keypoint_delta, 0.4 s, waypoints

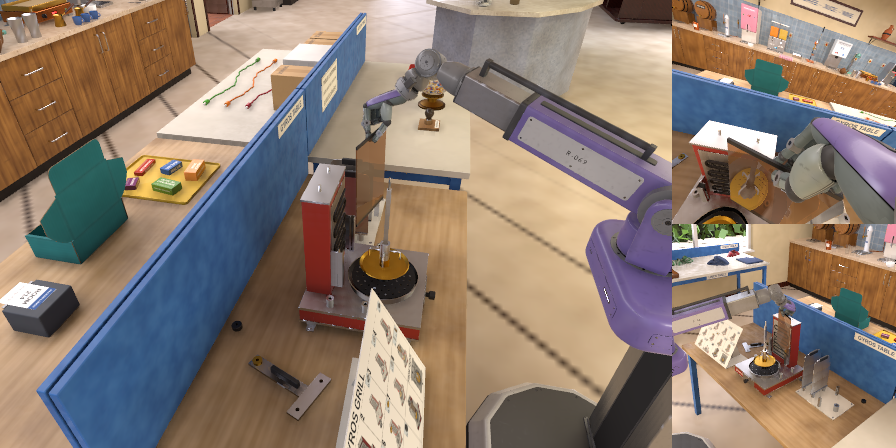R 92 534 1126, -18 93 -32, -88 -1 47, 0, tips 15 39 122, 24 54 121, 6 53 123, -8 29 64, -17 31 56. Base. Camera 1021, 0 59 81, 100 1 0

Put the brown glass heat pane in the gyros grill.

R424499423525499494521499484t501512495i499497499m500492496r500500499l501499501 B500500500
